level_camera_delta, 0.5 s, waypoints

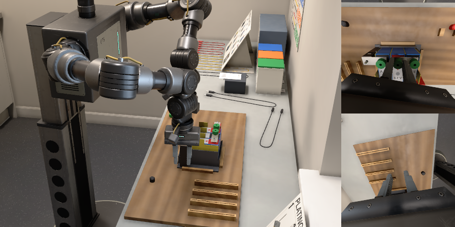R 33 821 1190, 0 100 0, -99 0 12, 31. L 59 866 1481, 0 100 0, 40 0 92, 23. Base. Camera 1009, 0 48 88, 100 1 0

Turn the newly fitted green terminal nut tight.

R500500501501500500500 L499501497500389500515 B500500500
